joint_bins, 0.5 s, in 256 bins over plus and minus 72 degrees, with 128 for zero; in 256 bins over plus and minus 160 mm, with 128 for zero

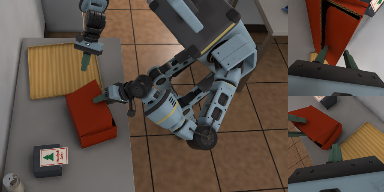R joints 150 36 -103 105 -96 51 33, 631 -69 158, 46 41 -79, 66 -75 0, 0. L joints 105 37 -52 112 -123 75 137, 635 102 134, 56 -45 -70, 75 -9 66, 51. Torso joints 158. Base. Camera 958 743 1221, -37 -44 -82, -85 51 11

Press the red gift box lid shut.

128 128 128 128 129 128 127 0 130 128 128 127 139 137 131 143 128 128 128 128
